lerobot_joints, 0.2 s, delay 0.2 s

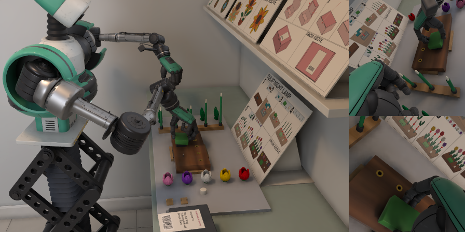R joints 63 13 -81 100 34 -90 74, 414 85 72, -15 -5 -99, 98 13 -15, 42, tips 16 17 124, 24 74 125, 7 74 125, -10 42 56, -22 41 51. L joints 115 105 -113 125 105 -59 -27, 355 322 184, -6 -7 -100, -71 70 -1, 12, tips 15 -28 124, 15 -66 125, 6 -44 74, -10 -40 66, -22 -39 60. Torso joints 319. Base. Camera 456 -1187 723, -5 91 -40, 100 4 -2
{"right_j1.pos": 63.1, "right_j2.pos": 12.6, "right_j3.pos": -81.2, "right_j4.pos": 100.2, "right_j5.pos": 33.6, "right_j6.pos": -90.4, "right_j7.pos": 73.7, "right_grip.pos": 43, "right_thumb_x.pos": 15.9, "right_thumb_y.pos": 17.1, "right_thumb_z.pos": 124.2, "right_index_x.pos": 24.1, "right_index_y.pos": 73.7, "right_index_z.pos": 125.4, "right_middle_x.pos": 6.7, "right_middle_y.pos": 73.6, "right_middle_z.pos": 125.0, "right_ring_x.pos": -9.9, "right_ring_y.pos": 42.1, "right_ring_z.pos": 56.0, "right_little_x.pos": -21.7, "right_little_y.pos": 41.0, "right_little_z.pos": 51.0, "left_j1.pos": 114.9, "left_j2.pos": 104.8, "left_j3.pos": -113.4, "left_j4.pos": 124.9, "left_j5.pos": 105.2, "left_j6.pos": -59.2, "left_j7.pos": -27.2, "left_grip.pos": 13, "left_thumb_x.pos": 14.9, "left_thumb_y.pos": -27.6, "left_thumb_z.pos": 124.2, "left_index_x.pos": 15.1, "left_index_y.pos": -65.8, "left_index_z.pos": 125.2, "left_middle_x.pos": 6.4, "left_middle_y.pos": -43.6, "left_middle_z.pos": 74.4, "left_ring_x.pos": -9.9, "left_ring_y.pos": -40.0, "left_ring_z.pos": 66.1, "left_little_x.pos": -21.7, "left_little_y.pos": -39.4, "left_little_z.pos": 59.5, "t1.pos": 318.8, "forward.pos": 0.0, "left.pos": 0.0, "turn_left.pos": 0.0}

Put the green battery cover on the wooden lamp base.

{"right_j1.pos": 61.7, "right_j2.pos": 14.3, "right_j3.pos": -84.7, "right_j4.pos": 105.0, "right_j5.pos": 24.7, "right_j6.pos": -89.3, "right_j7.pos": 78.8, "right_grip.pos": 28, "right_thumb_x.pos": 17.5, "right_thumb_y.pos": 45.8, "right_thumb_z.pos": 116.7, "right_index_x.pos": 22.5, "right_index_y.pos": 59.3, "right_index_z.pos": 122.4, "right_middle_x.pos": 6.0, "right_middle_y.pos": 59.4, "right_middle_z.pos": 120.7, "right_ring_x.pos": -10.4, "right_ring_y.pos": 41.6, "right_ring_z.pos": 56.6, "right_little_x.pos": -21.2, "right_little_y.pos": 40.6, "right_little_z.pos": 51.3, "left_j1.pos": 115.0, "left_j2.pos": 104.8, "left_j3.pos": -113.3, "left_j4.pos": 125.0, "left_j5.pos": 105.1, "left_j6.pos": -59.3, "left_j7.pos": -27.1, "left_grip.pos": 13, "left_thumb_x.pos": 14.7, "left_thumb_y.pos": -26.8, "left_thumb_z.pos": 124.6, "left_index_x.pos": 14.6, "left_index_y.pos": -66.2, "left_index_z.pos": 125.3, "left_middle_x.pos": 6.3, "left_middle_y.pos": -43.5, "left_middle_z.pos": 74.8, "left_ring_x.pos": -9.8, "left_ring_y.pos": -40.7, "left_ring_z.pos": 65.9, "left_little_x.pos": -21.6, "left_little_y.pos": -39.4, "left_little_z.pos": 59.6, "t1.pos": 318.8, "forward.pos": 0.0, "left.pos": 0.0, "turn_left.pos": 0.0}
